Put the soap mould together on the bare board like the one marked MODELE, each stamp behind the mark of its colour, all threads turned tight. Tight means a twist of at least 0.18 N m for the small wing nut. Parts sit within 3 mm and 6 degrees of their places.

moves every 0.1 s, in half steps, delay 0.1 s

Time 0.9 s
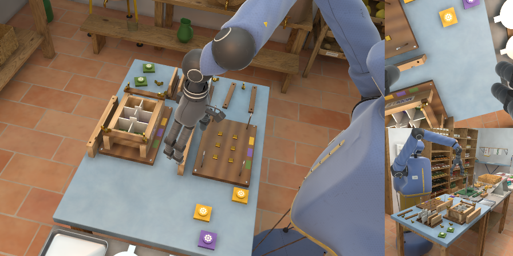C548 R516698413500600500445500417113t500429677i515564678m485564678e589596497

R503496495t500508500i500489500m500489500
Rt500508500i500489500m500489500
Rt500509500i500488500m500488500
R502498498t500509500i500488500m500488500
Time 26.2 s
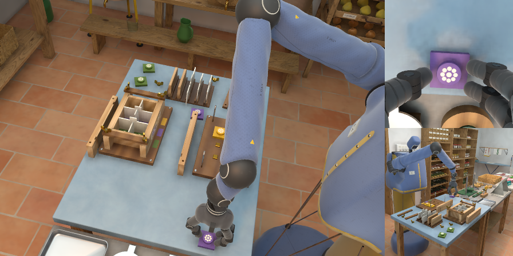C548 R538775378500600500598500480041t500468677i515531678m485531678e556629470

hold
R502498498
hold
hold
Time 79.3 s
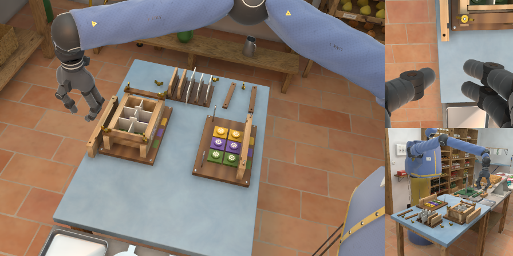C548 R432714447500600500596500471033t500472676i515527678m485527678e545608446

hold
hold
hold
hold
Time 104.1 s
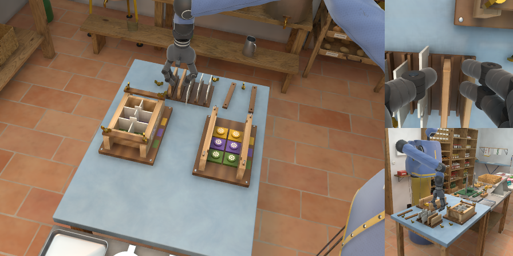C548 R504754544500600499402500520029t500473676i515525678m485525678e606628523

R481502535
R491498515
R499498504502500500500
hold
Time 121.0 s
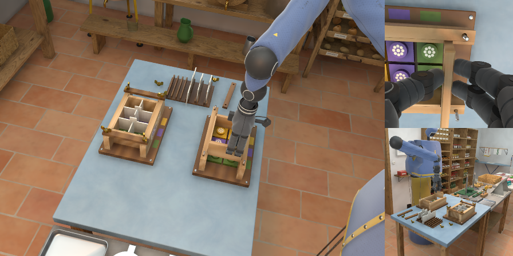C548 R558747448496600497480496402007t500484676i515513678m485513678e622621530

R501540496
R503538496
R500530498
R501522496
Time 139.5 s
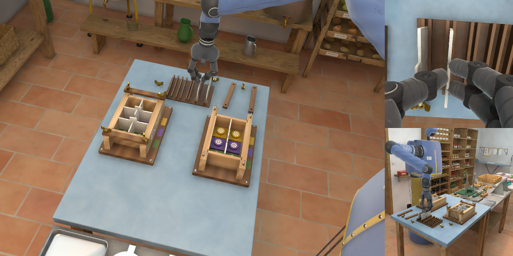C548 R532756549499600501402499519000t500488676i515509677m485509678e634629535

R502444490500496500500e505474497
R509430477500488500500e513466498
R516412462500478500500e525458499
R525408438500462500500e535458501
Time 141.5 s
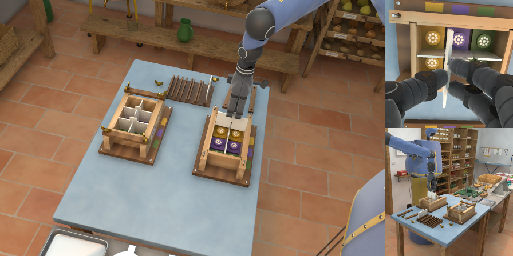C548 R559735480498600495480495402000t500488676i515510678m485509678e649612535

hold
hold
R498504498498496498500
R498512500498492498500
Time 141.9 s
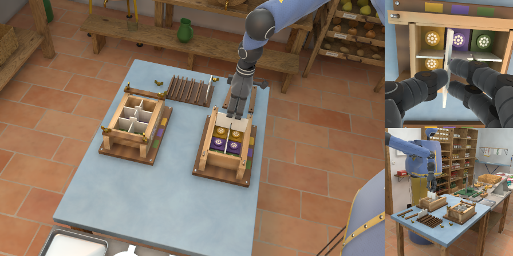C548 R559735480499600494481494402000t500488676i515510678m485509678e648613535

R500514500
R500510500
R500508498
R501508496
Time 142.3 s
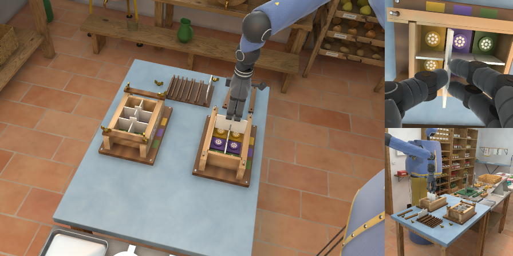C548 R558738480500600494484494402000t500488676i515510678m485509678e647614535

hold
hold
hold
R501510496
R501524496
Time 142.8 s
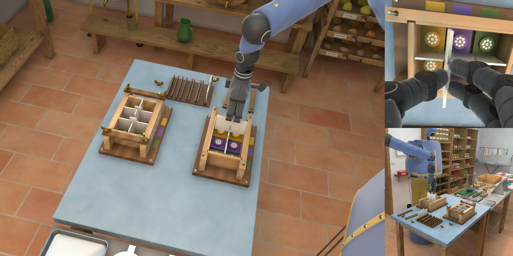C548 R558740480500600494484494402000t500488676i515510678m485509678e647615535

R500528498
R500522498
R501516496
R501514496
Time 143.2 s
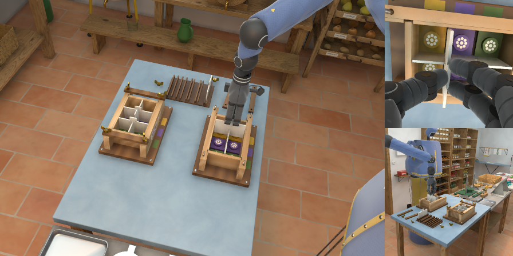C548 R558745480500600494484494402000t500488676i515510678m485509678e645618535

R500514498e496504499
R502518498e494508499
R500516498t500513495i500489495m500490496
R502514498
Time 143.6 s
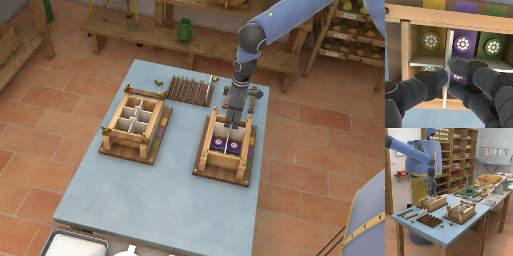C548 R558749480500600494484494401000t500488676i515510678m485509678e644619535

hold
R501500496
hold
hold
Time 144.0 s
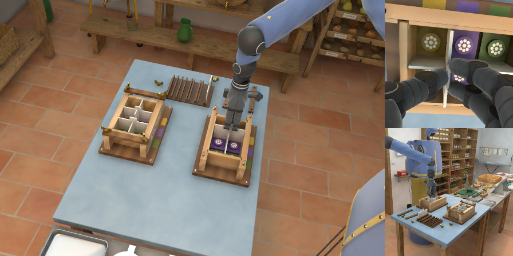C548 R558751480500600494484494402000t500488676i515510678m485509678e643620535

R503498496502502500500
R503500496504502503500
R503504496
R500510498e509526508
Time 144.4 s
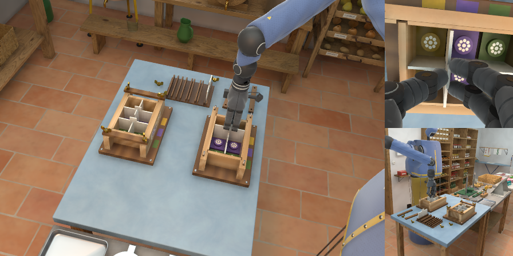C548 R558751480498600495483495402000t500488676i515510678m485509678e643620535

R500512498e507536507
R500512498e507534507
R500506498
R501500496
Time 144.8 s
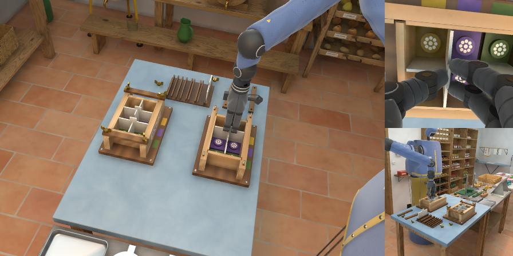C548 R558754480499600495483495402000t500489676i515510678m485509678e644626537

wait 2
Rt500509496i500492497m500492497
Rt500503499i500497499m500497499
Rt500499500i500501500m500501500
Rt500498500i500502500m500502500
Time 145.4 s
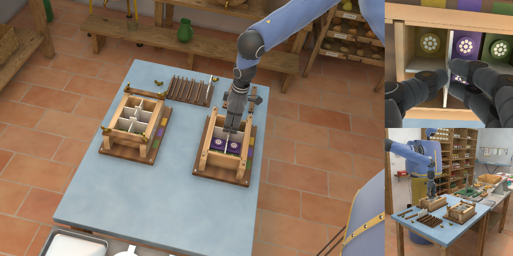C548 R558754480498600495483495402001t500487677i515511678m485510679e644626537

Rt500497500i500503500m500503500
Rt500496500i500504500m500504500
Rt500493500i500506500m500507500
Rt500493500i500504500m500505500
Rt500493501i500503500
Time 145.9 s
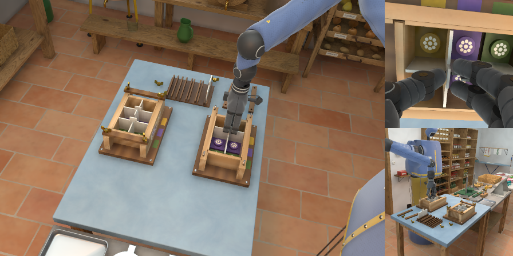C548 R558754480498600496483495402012t500482676i515516678m485516678e644626537

hold
R500496498
R500484498
R500468502500498500500
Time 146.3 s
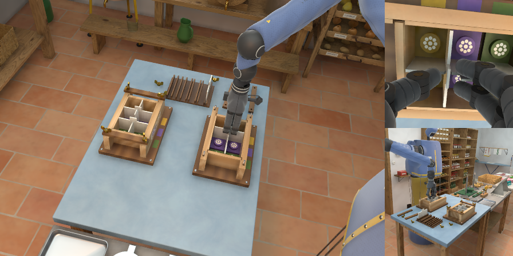C548 R558754480498600496483495402017t500478677i515518678m485517678e644625537

R496458522500484500500t500502500
R489458547500466498500t500503500
R479468575502448498500e513480498
R475482595502434500500e509484498
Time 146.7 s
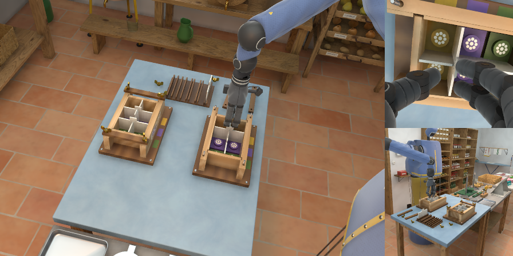C548 R556746490500600496505496400015t500480677i515518678m485517678e648621536

R473492607504428501500e506490499
R472496609504426501500e496490497
R473498605504426501500
R473498607505426503500
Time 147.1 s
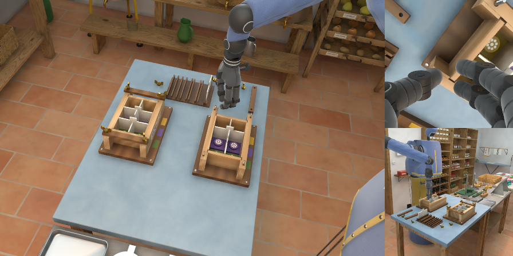C548 R551745510501600497549496413015t500480677i515518678m485517678e648619536

R474504609505426503500
R474510611505424503500e476498495
R474514601504430503500e476510497
R476514589504438503500e483530503
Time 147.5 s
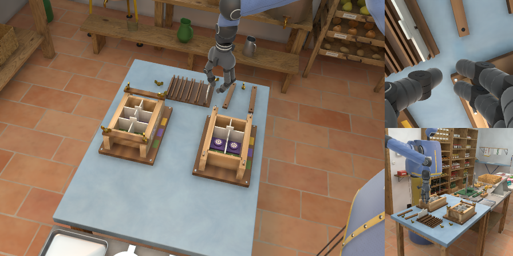C548 R545747533501600499587498450015t500480677i515518678m485517678e644618535

R483512568504452503500e493544507
R491506545504468503500e495534505
R496502522504482503500e495522503
hold
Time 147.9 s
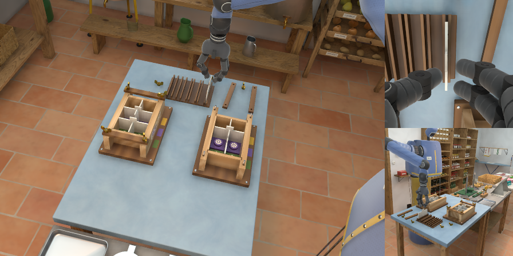C548 R542750547500600500598500479015t500480677i515518678m485517678e644624536

hold
R501498496
hold
R500510500
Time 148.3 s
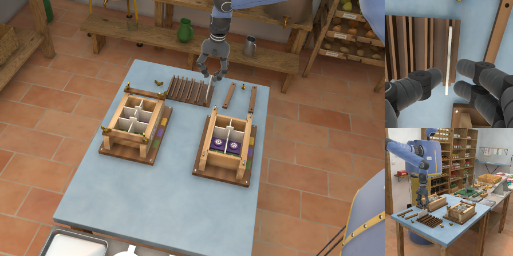C548 R541750547500600501598500481015t500480677i515518678m485517678e644625536

R498524500500500498500
R498532500
R498530498
R500518498
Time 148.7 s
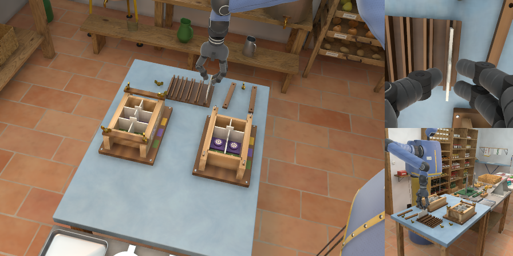C548 R541756548501600500598499481015t500480677i515518678m485517678e641627536

hold
hold
hold
hold
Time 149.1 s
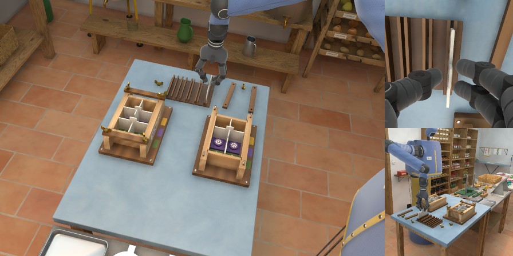C548 R541757548501600501598500481015t500480677i515518678m485517678e641628536

Rt500506500i500495500m500494500
hold
Rt500506500i500495500m500494500
Rt500506500i500495500m500494500
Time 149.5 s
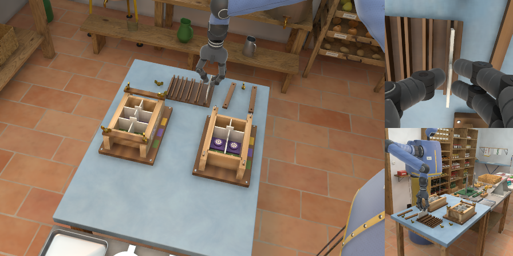C548 R541757548501600501598500481005t500486677i515513678m485512679e641628536

Rt500506500i500495500m500494500
Rt500501499i500495500m500499499
Rt500505498i500497499m500495498
Rt500510495i500494497m500491496
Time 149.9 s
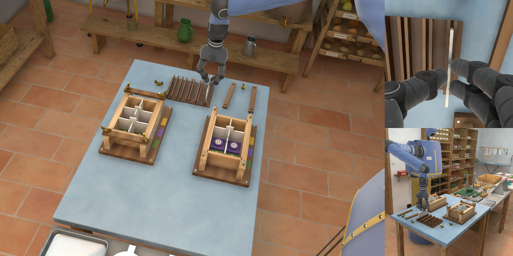C548 R541757548500600501598500481001t500487677i515510679m485511679e641628536

Rt500516493i500491495m500488495
Rt500516493i500490495m500487495
R501492496
R501478496t500515493i500489495
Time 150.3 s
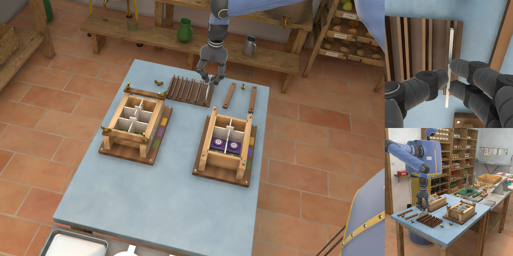C548 R541757548501600501598500481000t500489677i515510678m485510679e641628536

R501460494m500487494
R503446486500494500500
R506436469498484500500e507466495
R510424439498470498500e509456494
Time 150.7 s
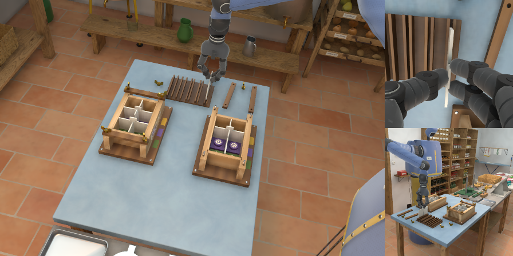C548 R541748545500600500599500486000t500489677i515510678m485510678e644623536

R513418415500456498500
R515416401500448498500
R519424394501444496500
R521438384501438496500
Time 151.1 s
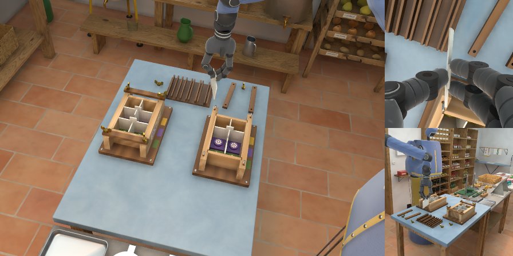C548 R545731526501600502598499520000t500489677i515510678m485510678e648613535

R520456376499434496500e492468490
R521474372499430496500e480470488
R520486367501430496500e470472486
R522496366501430496500e466480487
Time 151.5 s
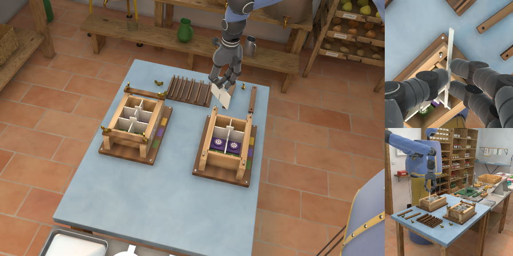C548 R549726501502600504577496564000t500489677i515510678m485510678e644606532

R522498366500430498500e462484486
R522502368500428498500e456486485
R522512376498432498500e449490482
R518530398498446498500
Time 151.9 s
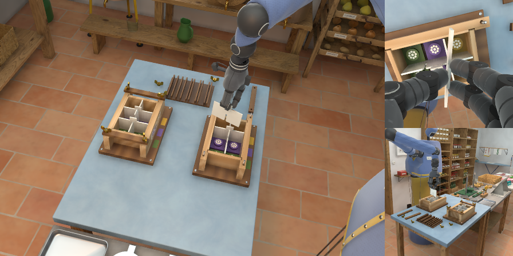C548 R554728472501600506532494595000t500489677i515510678m485510678e634602528

R512540429498464500500
R507540463498482500500
R505528487
hold
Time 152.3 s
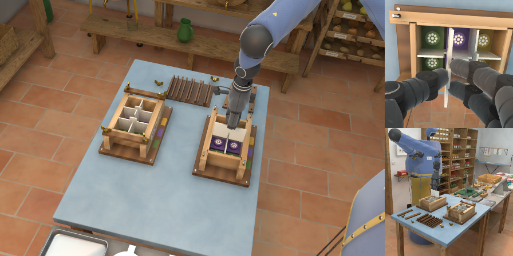C548 R555735465500600506520494598000t500489677i515510678m485510678e627605527

R501502496500500500500
hold
hold
R500498498496498501500
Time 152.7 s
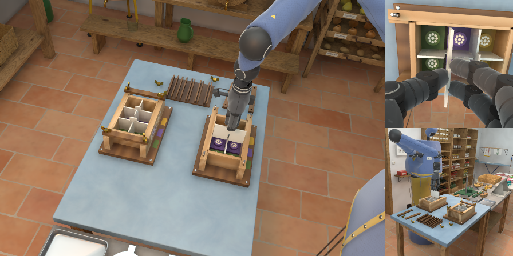C548 R555735465500600506520494598000t500489677i515510678m485510678e627605527

R500502498492496500500
R500508498
R500512498498498500500
R501514496
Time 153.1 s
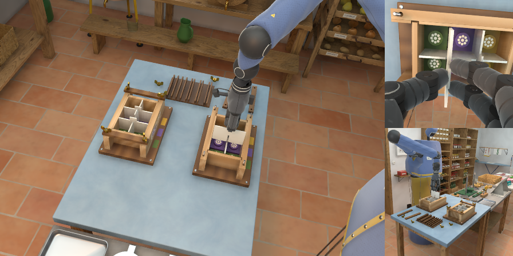C548 R555737465500600502518498598000t500489677i515510678m485510678e629608528

R501512496
R500506498
R500500498
hold
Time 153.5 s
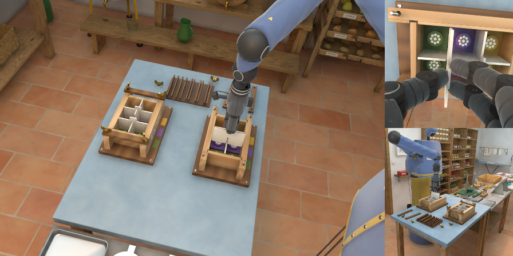C548 R555739465500600502518498598000t500489677i515510678m485510678e628609529

hold
R500510498
R502524498
R502528498e495518503
R503522496e496510501
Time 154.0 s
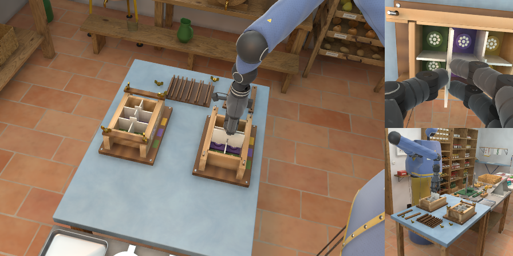C548 R555743465501600502518498598000t500489677i515510678m485510678e627611529

R501516496e496512501
R501514496
R501516496
R502518498
